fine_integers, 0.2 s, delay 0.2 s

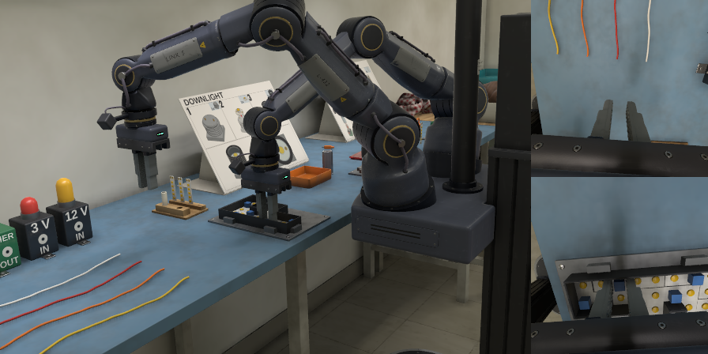R 319 287 27, 0 -1 -100, 100 0 0, 18. L 436 529 162, -1 0 -100, 100 -1 -1, 18. Base. Camera -488 1276 486, 61 -75 -27, -78 -62 -6
31921,28658,2710,22194,22202,-92,1791,43630,52862,16169,-22270,-22117,107,1791,0,0,0

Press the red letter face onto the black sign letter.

31896,28746,9132,22188,22206,-67,1791,43629,52890,16155,-22266,-22114,98,1791,0,24,0
